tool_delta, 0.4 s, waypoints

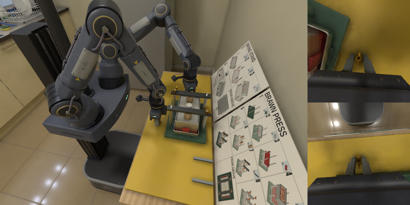R -8 639 510, 0 100 -1, 23 1 97, 17. L 170 640 700, 0 100 0, -9 0 100, 26. Base. Camera 665, -3 70 71, 100 5 0

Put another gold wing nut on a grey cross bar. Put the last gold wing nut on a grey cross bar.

R500500495500500500483 L500500495500500500474 B500500500
